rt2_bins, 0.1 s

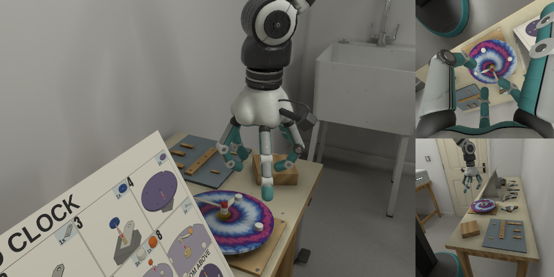R 422 329 177, 0 0 -100, 98 21 0, 57, tips 0 -37 139, 113 -37 129, 21 29 139, -22 30 139, -113 -37 129. Base. Camera 192 906 524, 45 -78 -43, -86 -50 1

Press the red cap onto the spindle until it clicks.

0 122 128 133 128 128 128 160 128 128 128 128 128 128 128 128 128 128 128 128 128 128 128 128 128 128
